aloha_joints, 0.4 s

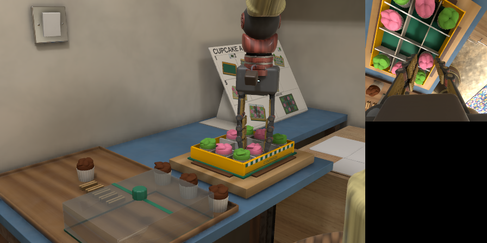R joints 68 37 26 68 0 49 18, 290 -646 86, 0 1 -100, -100 -6 0, 43. Torso joints 278. Camera 125 243 393, 35 -89 -28, -93 -36 0
[1.189, 0.654, 0.455, 1.184, 0.002, 0.852, 0.320, 0.33, 0.278]

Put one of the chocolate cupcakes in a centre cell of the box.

[1.141, 0.606, 0.449, 1.210, 0.001, 0.876, 0.368, 0.39, 0.278]
